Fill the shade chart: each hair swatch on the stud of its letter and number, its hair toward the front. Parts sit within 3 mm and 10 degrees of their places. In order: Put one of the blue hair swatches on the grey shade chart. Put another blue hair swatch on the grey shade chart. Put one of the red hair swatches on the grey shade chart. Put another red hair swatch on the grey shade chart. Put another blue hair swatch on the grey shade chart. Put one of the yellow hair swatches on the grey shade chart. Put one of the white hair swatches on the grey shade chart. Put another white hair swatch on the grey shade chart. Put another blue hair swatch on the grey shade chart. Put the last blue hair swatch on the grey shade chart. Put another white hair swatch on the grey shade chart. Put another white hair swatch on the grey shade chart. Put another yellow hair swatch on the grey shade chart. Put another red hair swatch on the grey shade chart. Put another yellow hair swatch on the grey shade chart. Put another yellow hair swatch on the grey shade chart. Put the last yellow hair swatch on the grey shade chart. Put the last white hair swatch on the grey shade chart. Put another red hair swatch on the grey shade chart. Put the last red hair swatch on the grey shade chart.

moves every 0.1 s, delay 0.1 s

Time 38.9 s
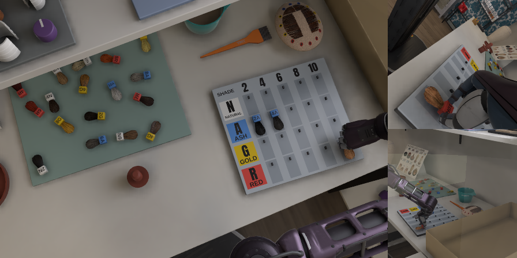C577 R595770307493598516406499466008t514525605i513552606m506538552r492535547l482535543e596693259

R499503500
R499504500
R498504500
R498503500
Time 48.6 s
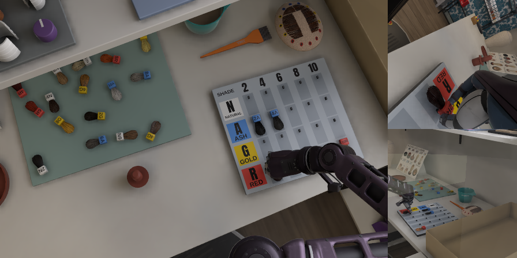C577 R547769292488594533406500467008t513524604i513552605m505538552r492535547l482535543e600689241

R500504501
R499504500
R499503500
R499503500
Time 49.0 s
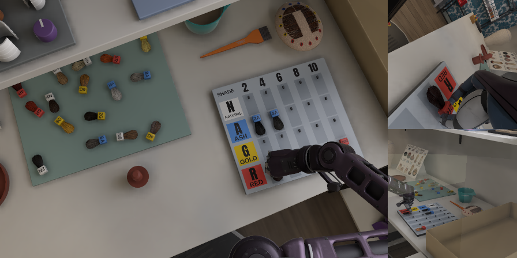C577 R548770292489595531405499468008t513524604i513552605m505538552r492535547l482535543e600690243

R499504501
R499505501
R499503500
hold
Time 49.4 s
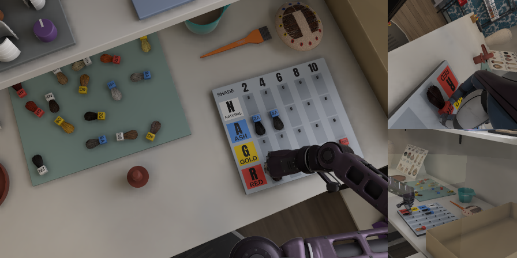C577 R548772293489595530405499468008t513524604i513552605m505538552r492535547l482535543e600691244

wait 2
Rt501506498i501494498
Rt501500500i500499500
R499499500t500498500i500502500
Rt500496500i500504500
Rt500493500i500509500m500500502r500500501l500500501
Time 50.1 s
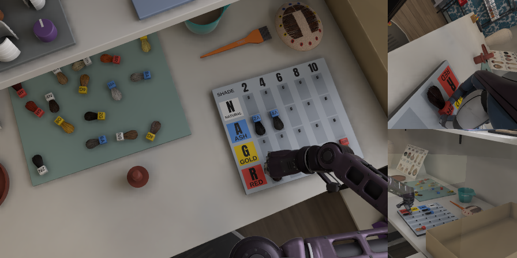C577 R548772292489595531405499468010t512523604i513554606m505538552r492535547l482535543e600690243

R498498500m500497504r500499503l500500503
R498489500t500497500i499505500m500500506r500499506l501498503
R498479501499501499500m500500505l501498505
R494472506498502499500m500500505
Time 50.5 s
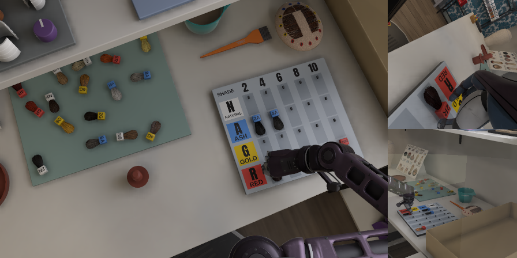C577 R547769293489595531405499469019t512517604i512562606m505536557r492534551l482534546e600690243

R487470513496502498500m500500504r500500502l500499503
R477473524492504496500r500500502
R467479533488507494500l500500501
R462486535486509493500m500500501r500500502l500500501
